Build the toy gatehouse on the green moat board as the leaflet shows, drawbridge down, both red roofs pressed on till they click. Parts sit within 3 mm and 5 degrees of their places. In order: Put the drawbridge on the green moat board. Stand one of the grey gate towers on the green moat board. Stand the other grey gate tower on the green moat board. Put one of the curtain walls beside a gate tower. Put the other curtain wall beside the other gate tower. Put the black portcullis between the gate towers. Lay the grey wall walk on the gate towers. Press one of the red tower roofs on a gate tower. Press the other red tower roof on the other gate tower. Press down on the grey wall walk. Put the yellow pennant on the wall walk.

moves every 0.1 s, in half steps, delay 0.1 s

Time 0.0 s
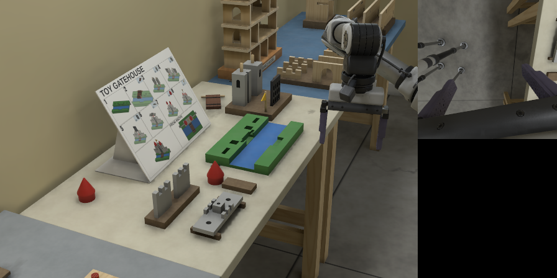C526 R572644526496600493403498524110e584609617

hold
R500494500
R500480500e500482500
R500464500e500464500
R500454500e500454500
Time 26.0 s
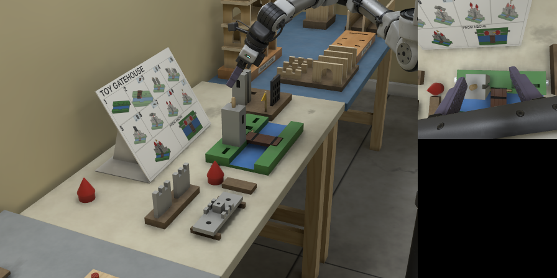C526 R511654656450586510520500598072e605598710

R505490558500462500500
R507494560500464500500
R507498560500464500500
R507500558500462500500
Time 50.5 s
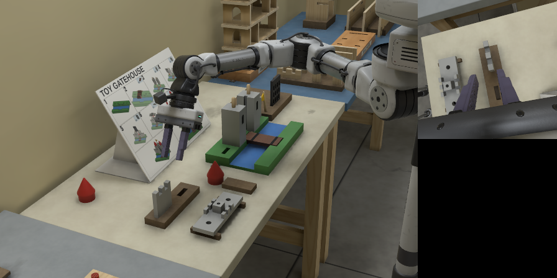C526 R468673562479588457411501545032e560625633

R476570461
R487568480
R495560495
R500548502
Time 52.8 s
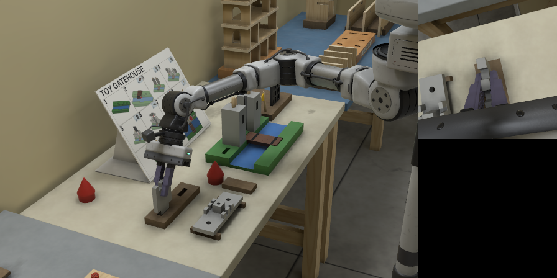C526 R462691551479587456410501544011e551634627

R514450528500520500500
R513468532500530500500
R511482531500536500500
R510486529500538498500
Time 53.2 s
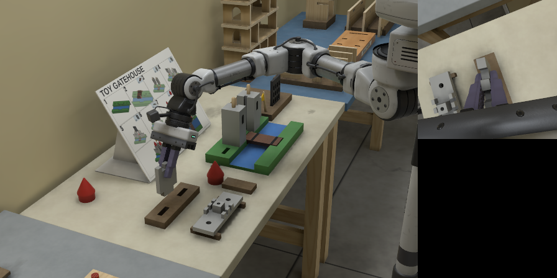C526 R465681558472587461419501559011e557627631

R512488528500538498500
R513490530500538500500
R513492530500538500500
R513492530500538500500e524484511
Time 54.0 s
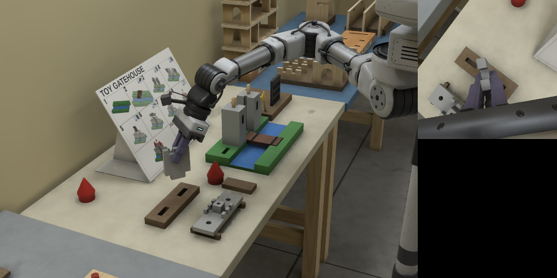C526 R470677570456588481462501592011e568617637

R515494532502538500500
R515496534502538500500
R515496532500538500500
R515496532500538498500
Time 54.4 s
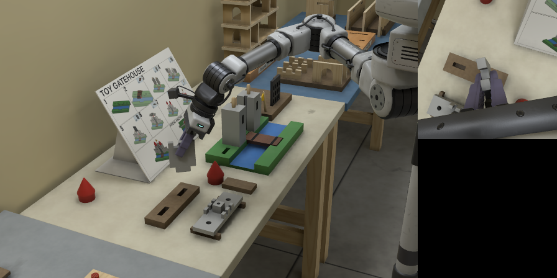C526 R473675577452588495489500599011e572613638

R515496532500538498500
R515496532500538500500
R517496532500538500500
R517498532500538500500
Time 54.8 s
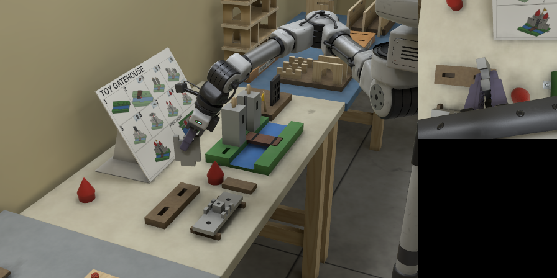C526 R476674585453588508518501598011e573610638

R517498534500538500500
R517498532502538500500
R517498532502538498500
R519500532500538498500
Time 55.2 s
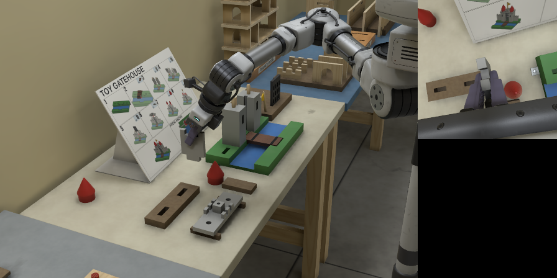C526 R480674592458588523548500588011e574608638

R519500532500540500500
R519500532500540500500
R519500532500538500500
R519500532500538500500
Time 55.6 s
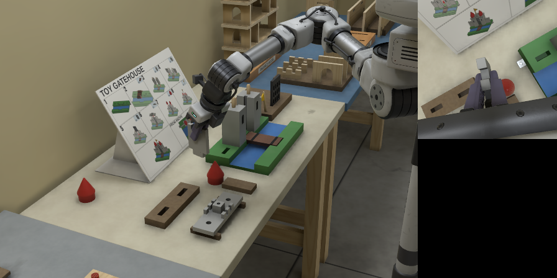C526 R484674599467588534572500570011e573607637

R519500532500538498500
R521502529500538498500
R521502529502538500500
R519502530502538500500
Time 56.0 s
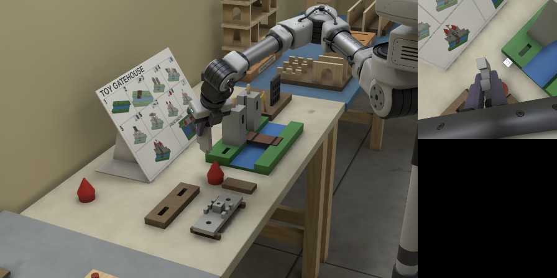C526 R489674606478588542589500546011e573606637

R519502530500538500500
R521502529500538500500
R521504529500538500500
R520504527500538498500
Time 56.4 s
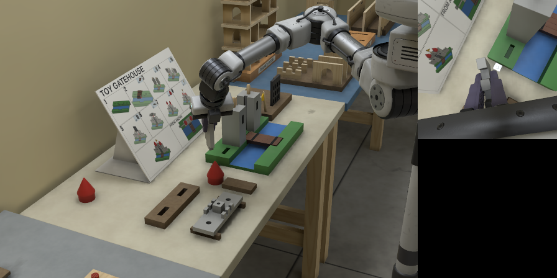C526 R493675613491588547598500519011e572607637

R520506527500538498500
R518506528500538500500
R518506528500538500500
R520506525500536500500e499490496
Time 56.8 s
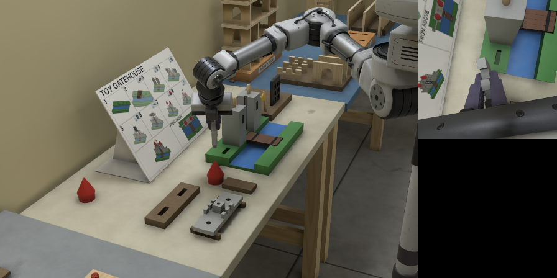C526 R497676618504588548600499494011e572608637

R520508525500538500500e499474492
R520510527500538500500
R523518535500532500500
R526530540500524500500
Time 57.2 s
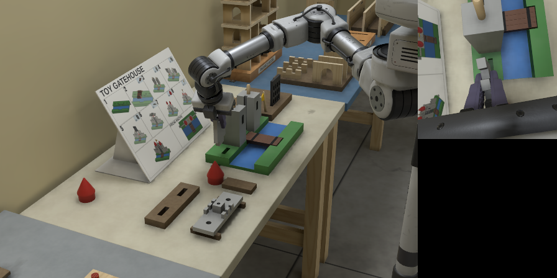C526 R502678625518588544593499463011e572605636

R519534533500512500500
R512534523
R505522509
R502508502500500500500
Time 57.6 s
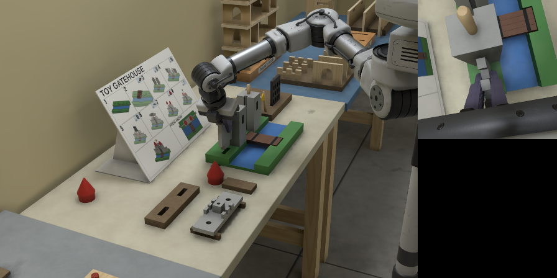C526 R505685631522588543590499456011e575609638

hold
hold
R499506504
R499512506
R501516504
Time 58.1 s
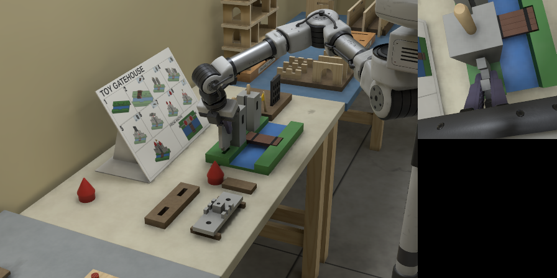C526 R506686632522588543590499456011e575610638

R500514502
R500514500
R500514498
R500516498502500500500
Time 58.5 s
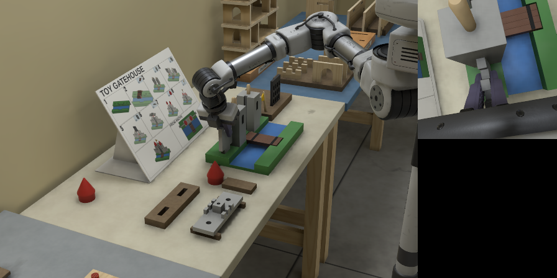C526 R506689632522588543590499456011e575612639

R500516498
R500510500
R500504500
hold
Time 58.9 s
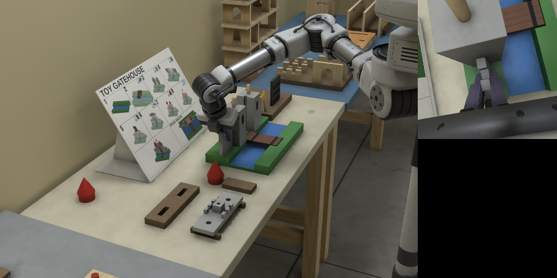C526 R506692632522587544590499456011e574613638

hold
R500502500500502500519
hold
hold
hold
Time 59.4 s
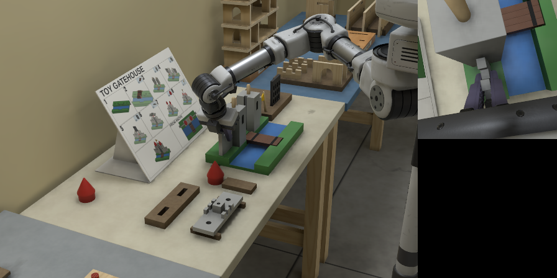C526 R506692632523587544589500455011e573613638

hold
hold
R500490500
R500472500
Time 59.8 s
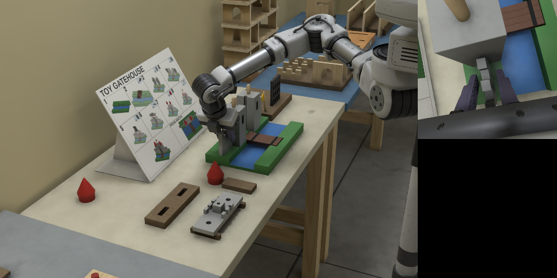C526 R506692632523587544589500455030e574613638

R500448500
R502424502
R505408509498498500500
R512402523
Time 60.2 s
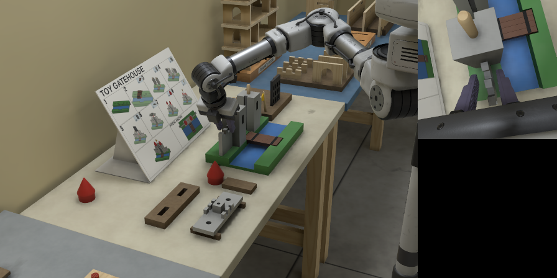C526 R506682632522587544589500455030e575607638

R522408541496500503500
R531420560494500503500
R538434577494500503500
R543450586494500503500
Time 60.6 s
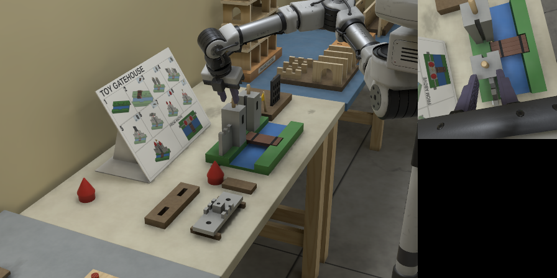C526 R510662641521589541589500455030e586597638

R546464592494500503500
R547476596494500503500
R549486598494500503500
R550494600494500503500
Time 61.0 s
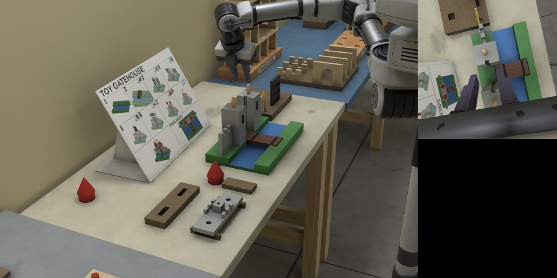C526 R520653661519591537589500455030e600595639

R550502600494500503500
R549508598494500503500
R549514598495500505500
R549518598495500505500
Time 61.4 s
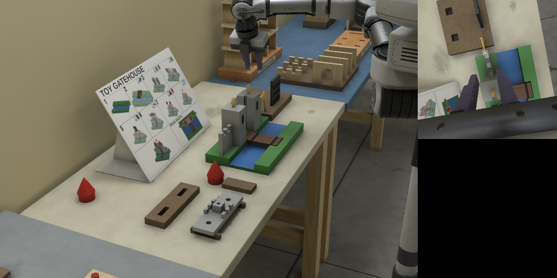C526 R530654682517593532589499455030e609598640

R547524596494498503500
R547530596494498503500
R546536592494500503500
R546544590495500505500
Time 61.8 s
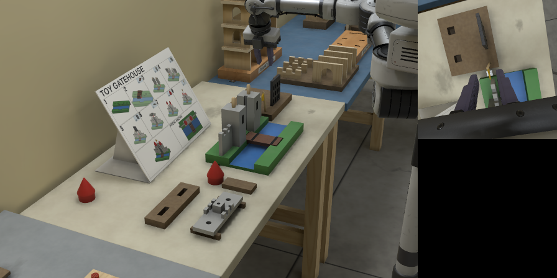C526 R541659703514595527590499456030e612604642

R541556585
R536570575
R524576553500500500500
R512576526
